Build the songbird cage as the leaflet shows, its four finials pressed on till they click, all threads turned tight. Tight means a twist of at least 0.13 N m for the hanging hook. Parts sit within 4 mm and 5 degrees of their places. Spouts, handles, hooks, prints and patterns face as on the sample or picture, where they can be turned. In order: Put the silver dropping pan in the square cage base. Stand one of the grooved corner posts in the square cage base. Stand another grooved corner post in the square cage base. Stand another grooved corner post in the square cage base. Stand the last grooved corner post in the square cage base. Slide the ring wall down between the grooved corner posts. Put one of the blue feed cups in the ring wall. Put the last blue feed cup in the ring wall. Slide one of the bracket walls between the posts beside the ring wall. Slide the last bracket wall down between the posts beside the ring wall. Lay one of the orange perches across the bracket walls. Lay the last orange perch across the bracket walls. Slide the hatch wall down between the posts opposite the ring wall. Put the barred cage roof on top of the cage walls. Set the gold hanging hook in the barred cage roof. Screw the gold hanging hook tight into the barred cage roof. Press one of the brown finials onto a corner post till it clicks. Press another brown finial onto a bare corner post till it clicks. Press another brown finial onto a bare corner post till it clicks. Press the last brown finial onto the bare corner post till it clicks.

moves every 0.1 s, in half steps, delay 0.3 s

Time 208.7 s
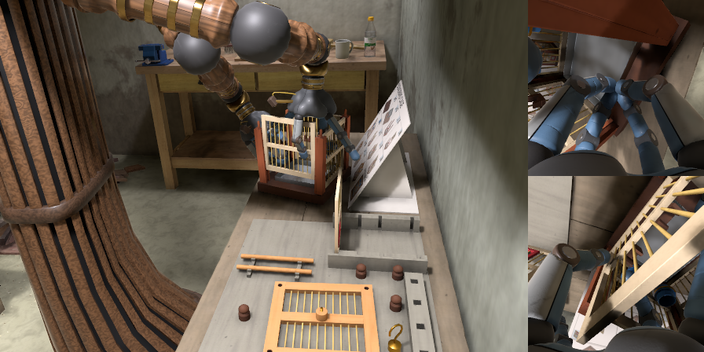C527 R524632548492599492565511575030t500475679i645500658m500525679r354500657e495535459 L504655586554578468426526439000t500511677i513501678m500491678r487501679e452554516

hold
hold
hold
R497486496 L502502498
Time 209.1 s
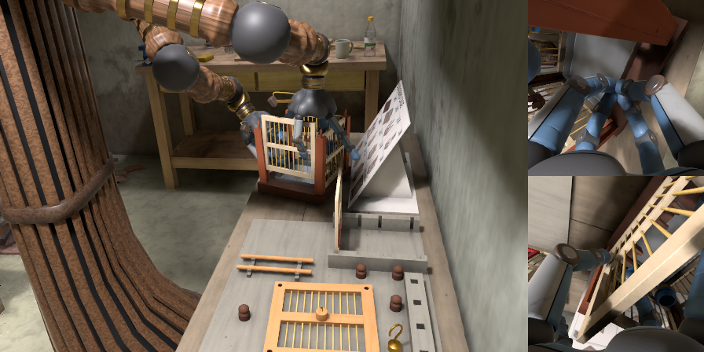C527 R524632548492599492565511575030t500475679i645500658m500525679r354500657e495535459 L504655586554578468426526439000t500511677i513501678m500491678r487501679e442561515

R495472495 L501504496
R495456497 L501504496
R496444499 L502504498
R498440500e509466496 L502506500
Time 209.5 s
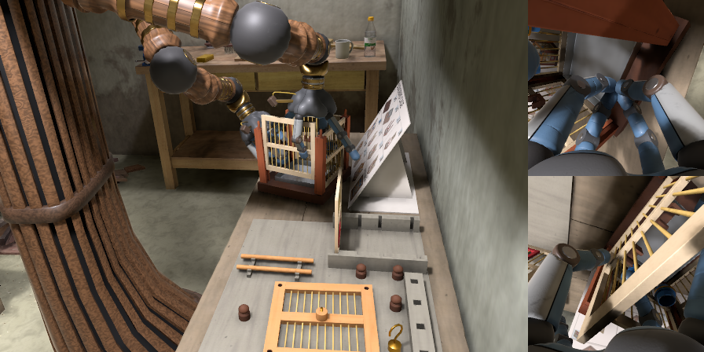C527 R524630547492599492565511575030t500475679i645500658m500525679r354500657e495533458 L505655585554578468426526438000t500511677i513501678m500491678r487501679e442561515

R498440502 L500508500
R498438502 L498508498
R498440500 L498510498t500494497i488500493m499510494r513500493
R498440500 L498510498500502500500t500482489i471500480m498527481r530500479
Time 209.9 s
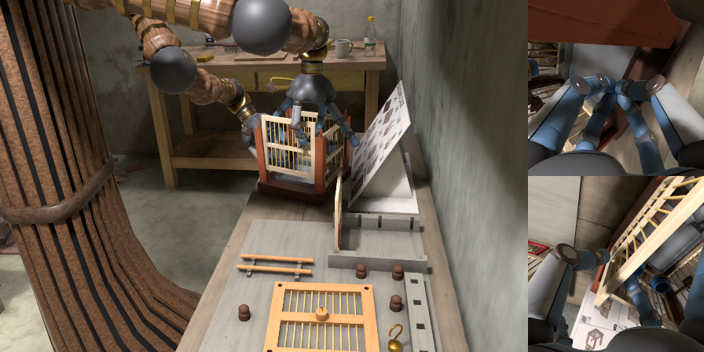C527 R524618547493599492565511575030t500475679i645500658m500525679r354500657e497527456 L505656585554578468426527438000t500511677i513502678m500491678r487501679e442561515

R498442500e506472497 Lt500472480i458500465m498540466r543500464
R500450500e506470499 Lt500472480i457499464m498541465r543500463
R500462500 Li457499464
R498480502 L497508496m498541465
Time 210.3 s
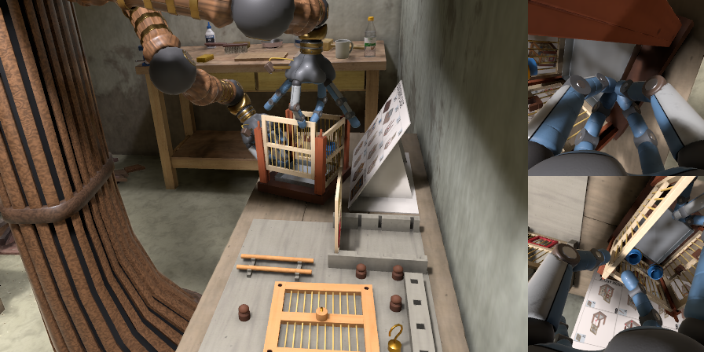C527 R524605547493599492565511575030t500475679i646500658m500525679r354500657e498521454 L505657585555577468426528439000t500508676i512502678m502493677r489500678e442561515

Lr543501464
Li457499464
Lt500473480i456499464r543501463
hold
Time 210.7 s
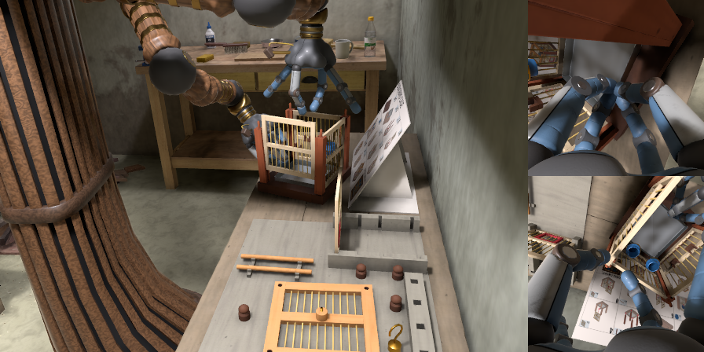C527 R524599547493599492565511575030t500475679i646500658m500525679r354500657e499518454 L505657585555577468426528439000t500507676i512501678m502493676r490499678e442561515

R498498500
Li456499463
R498498502
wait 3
Rt500496502i499500501m500504502r502500502
Rt500475507i491500507m500525506r510500508
Rt500449507i478500515m500555507r523500516
Rt500434500i470500517m500572499r531500518
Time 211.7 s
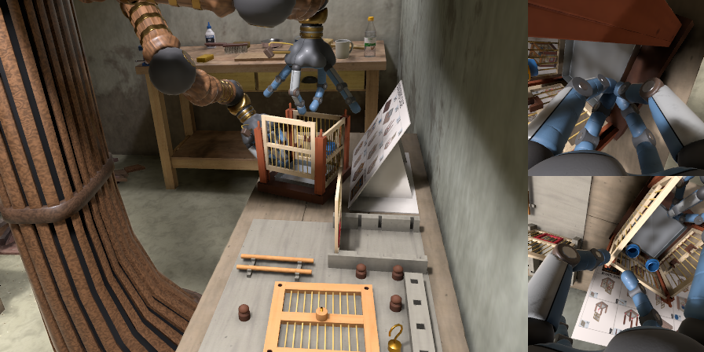C527 R524599547492599492565511575030t500475679i645500658m500525679r354500657e499518454 L505657585555577468426528439000t500507676i511501678m502492677r490499678e442561515

Rt500443493i474500513m500560493r526500513
hold
Rt500485496
Rt500495498 Lt500474480i457500463m497541465r542500463
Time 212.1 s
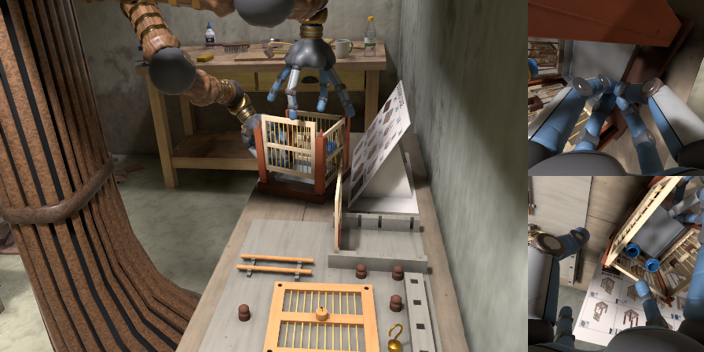C527 R524599547492599492565511575153t500414685i620500674m500586686r380500675e499518454 L505657585555577468426528439000t500507676i511501678m502492677r490499678e442561515

Lt500475479i458500463m497540464
R498498500500498500500t500512500i495500501m500496500r506500501 Li457500463m497541464
R494498503500492500500t500515500i489500500m500490500r511500500 Lt500474480
R491500504502486500500t500511500i488500500m500489500r512500500 Lr543501463
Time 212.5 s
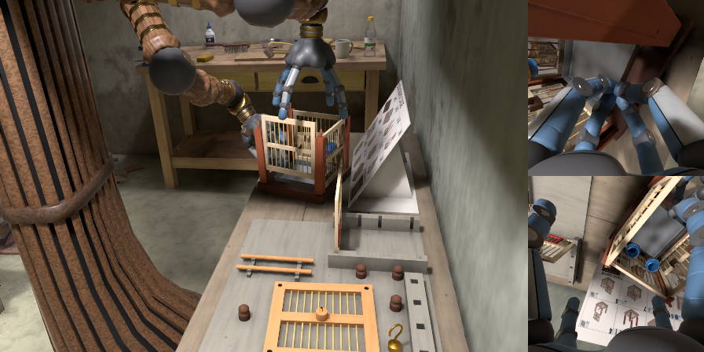C527 R524599547492599492565511575195t500391679i610500679m500609679r390500678e499518454 L505657585555577468426528439000t500507676i511501678m502492677r490499678e442561515

R491500504502484500500t500505500i490500500m500489500r511500500 Li457499463
R494500503t500503500i489500500m500489500r512500500
Rt500504500i489500500m500489500r512500500 Lt500473480i456499463m498542465
Rt500505500i489500500m500489500r511500500 L498500500500500500500
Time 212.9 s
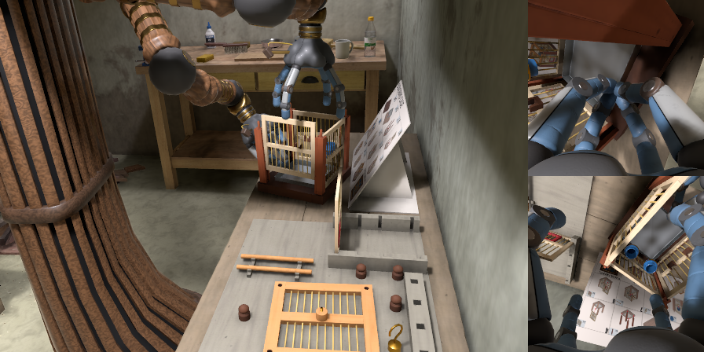C527 R523599548493599492559510580173t500405679i598500679m500598679r402500679e498518454 L505657585555577468426528439000t500507676i511501678m502493677r490499678e442561515

R498498500t500507500i489500500m500489500r512500500 Lt500474480i457500463m497541464
Rt500507500i489500500m500489500r512500500 Lt500474479r542500462
Rt500508500i489500500m500489500r512500500 Lt500474479i458500463m497540464r542499463
Rt500508500i489500500m500489500r512500500 Lm496539464r541499463
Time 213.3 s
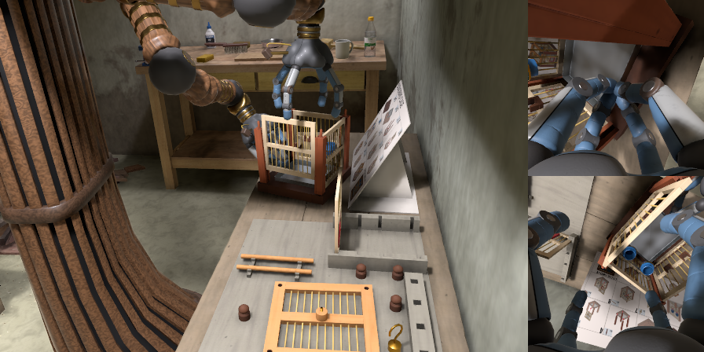C527 R523599548493599492557510581154t500410679i585500679m500584679r416500679e498518454 L505656585555577468426528439000t500507676i511501678m502493677r490499678e442561515

Rt500509500i488500500m500489500r512500500 Lt500477481i462499467m496536467r538498467
Rt500509500i488500500m500488500r512500500 Lt500483487i469499476m495529476r531499476
Rt500509500i488500500m500488500r512500500 L498500500t500489491i477499483m496521484r523499483
Rt500510500i488500500m500488500r512500500 Lt500494495i486498490m496513491r514500490
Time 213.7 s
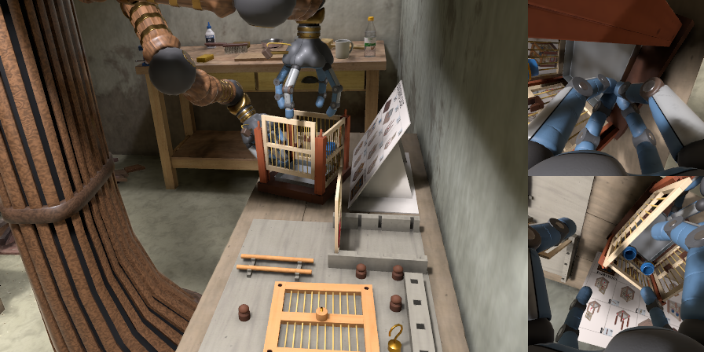C527 R523599548493599492557510581127t500422679i570500679m500569679r433500679e498518454 L505656585555577468426528439000t500507676i511501678m501493677r490499678e442561515

Rt500511500i488500500m500487500r512500500 Lt500500499i495498497m497504497r505500496
Rt500512500i487500500m500487500r512500500 Lt500503501i499498500m497499500r501500499
Rt500513500i487500500m500487500r512500500 Li499499499
Rt500513500i487500500m500487500r513500500 Lm498500499
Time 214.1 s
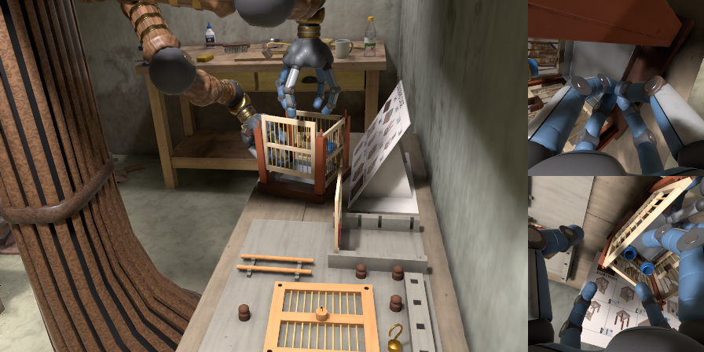C527 R523599548493599492557510581104t500433679i557500679m500557679r445500679e499518454 L505656585555577468426528439000t500509675i513502678m501492677r489500678e442561515

Rt500513500i487500500m500487500r513500500 Lt500499499i495499497m498503498r505500497
Rt500513500i487500500m500486500r513500500 Lt500489494i481499489m499517490r519500488
Rt500513499i487500499m500486499r513500499 Lt500486493i477499486m499521487r524500485
Rt500513499i493500499m500493499r506500499 Lt500484491i473499483m499525484r527500482
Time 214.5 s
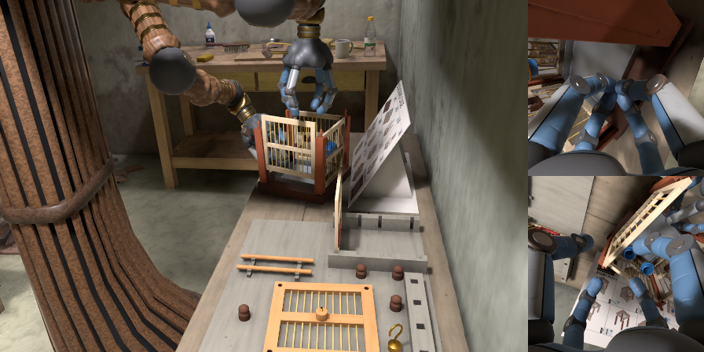C527 R523599548493599492557510581071t500450679i541500679m500541680r460500679e498518454 L505656585555577468426528439001t500511676i514501678m501490677r487500679e442561515

Rt500513499i494500499m500494499r505500499 Lt500482489i469499479m499529480r531500478
Rt500509500i498500500m500499500r501500500 Lt500479486i465499474m499533475r536500474
Rt500505497i488500495m500487495r512500495 Lt500476483i461499469m499537470r540500469
Rt500501500i498500500m500499500r501500500 Lt500473480i458499464m499540465r543500464
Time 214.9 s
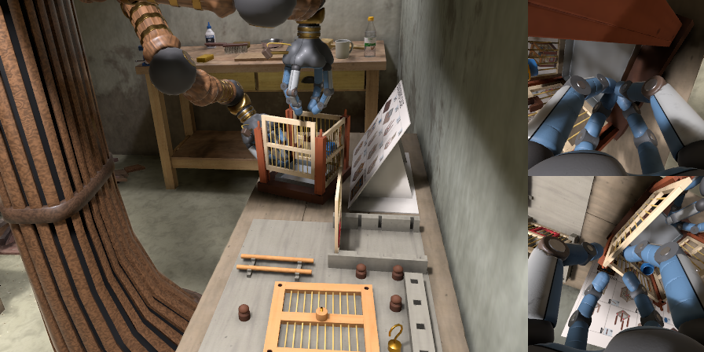C527 R523599548493599492557510581041t500466679i529500679m500527679r473500679e499518454 L505657585555577468426528439000t500508676i512501678m501493676r489500678e442561515

Rt500503499i496500498m500496498r504500498 Lt500476483i461499469m499536470r539500468
R494500501500494500500t500512496i486500493m500487493r513500493 L498500500502502500500t500482488i469500477m500529478r532501476
R491500504502484500500t500501501i502500502m500503502r497500502 L498500500506506501500t500488492i476500484m500522485r524501483
R487500507504478497500t500503499i495500498m500495498r505500498 L500498500508510500500t500494495i485500490m501513491r515501490
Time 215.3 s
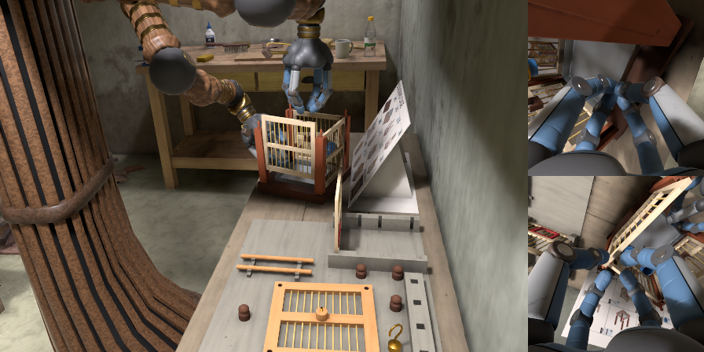C527 R523599548493599492557510581028t500473678i522500677m500521677r478500677e498518454 L505657585555577468426528439000t500508676i511501678m501493677r490500678e442561515

R485500507504476497500t500495503i510500505m500510505r490500505 L500498500508512500500t500500499i494501496m500504497r506501496
R485500507502474500500t500497502 L498498500508512500500t500502500i497501498m500500499r503500498
R485502507502474500500i507500503 L498498500508510500500i497501498r503500498
R483502507504474499500 L498498500511510502500i496500498
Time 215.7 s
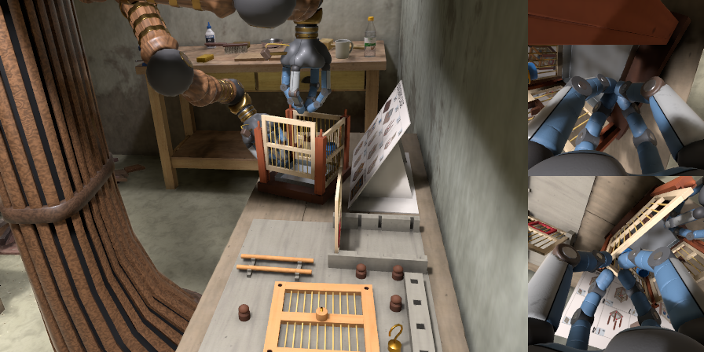C527 R521599549495600493545508589019t500478677i518500676m500517676r482500675e498518454 L505656585552579469422530446000t500510676i513502678m501493677r488500679e439563514

R483500507504474499500e499496496 L498498500511512502500i496500498
R485500507502474500500e502490500 L498498500510512500500
R485500507502474498500 L498500500508510500500
R485500507504474499500 L498498500508510500500
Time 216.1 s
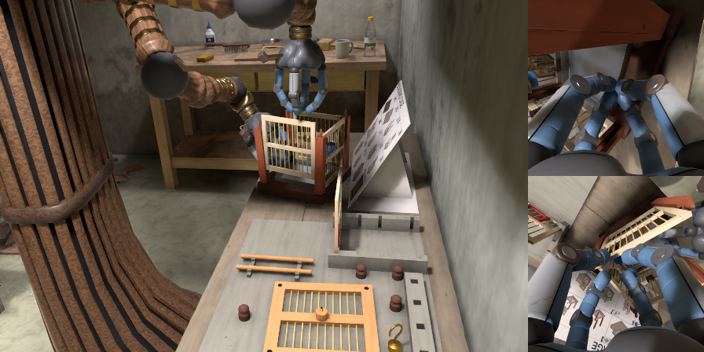C527 R518600550497600495528506596029t500475679i525500679m500524679r475500679e498518453 L505656585549582470418533454000t500511677i514502679m501491677r487500679e435564514

R485500507504474499500 L498496500510512500500
R483502507504474499500 L498498500508510500500t500499500
R483500507504474499500 L498500500506508501500m499502499
R485500507502476500500 L498500500504506501500r505500498
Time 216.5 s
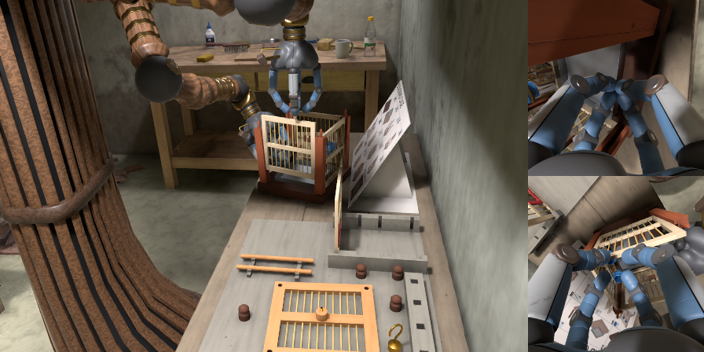C527 R515600552498600497509504600029t500475679i525500679m500524679r475500679e498518452 L505656585546584472414535463000t500511677i514502679m501491677r487500679e431566514

R485502507502476500500
R485502507504476499500
R487500507504478497500e500496498
R491498504502486498500
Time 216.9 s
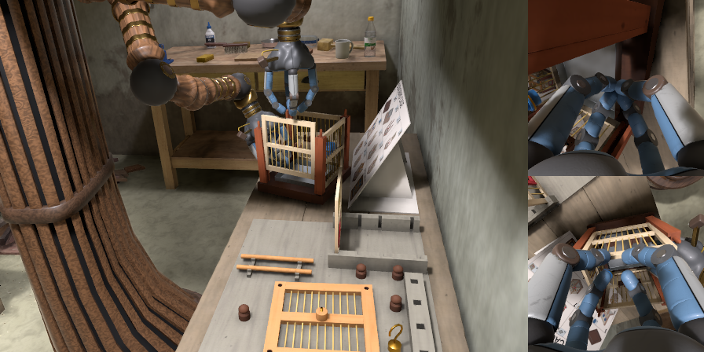C527 R512600553499600498489502599029t500475679i525500679m500524679r475500679e498518452 L505656585544586473412536470000t500511677i514502679m501491677r487500679e430567514

hold
hold
Lr505499497
hold
